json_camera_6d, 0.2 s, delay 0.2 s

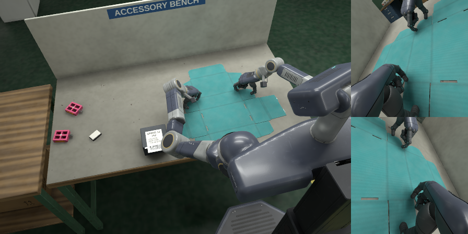R 367 -133 1534, 7 61 79, -94 -23 26, 39, tips 15 9 116, 15 84 117, 6 43 74, -10 40 66, -21 39 60. L 89 -69 1508, 7 61 79, -69 60 -41, 39, tips 15 -9 116, 15 -84 116, 6 -43 75, -10 -40 66, -21 -39 60. Base. Camera 1172, -6 -60 -79
{"right": {"position": [0.367, -0.133, 1.534], "rotation": [-0.339, 0.760, -0.554, -0.939, -0.232, 0.255], "gripper": 0.039, "thumb": [0.015, 0.009, 0.116], "index": [0.015, 0.084, 0.117], "middle": [0.006, 0.043, 0.074], "ring": [-0.010, 0.040, 0.066], "little": [-0.021, 0.039, 0.060]}, "left": {"position": [0.089, -0.069, 1.508], "rotation": [0.724, 0.514, -0.460, -0.687, 0.602, -0.407], "gripper": 0.039, "thumb": [0.015, -0.009, 0.116], "index": [0.015, -0.084, 0.116], "middle": [0.006, -0.043, 0.075], "ring": [-0.010, -0.040, 0.066], "little": [-0.021, -0.039, 0.060]}, "base": [0.000, 0.000, 0.000]}

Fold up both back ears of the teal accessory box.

{"right": {"position": [0.388, -0.133, 1.541], "rotation": [-0.340, 0.760, -0.553, -0.938, -0.234, 0.255], "gripper": 0.040, "thumb": [0.015, 0.009, 0.116], "index": [0.015, 0.084, 0.116], "middle": [0.007, 0.043, 0.074], "ring": [-0.010, 0.040, 0.066], "little": [-0.021, 0.039, 0.060]}, "left": {"position": [0.110, -0.069, 1.516], "rotation": [0.724, 0.515, -0.459, -0.687, 0.603, -0.406], "gripper": 0.040, "thumb": [0.014, -0.010, 0.115], "index": [0.015, -0.084, 0.116], "middle": [0.006, -0.044, 0.074], "ring": [-0.010, -0.040, 0.066], "little": [-0.021, -0.039, 0.060]}, "base": [0.000, 0.000, 0.001]}
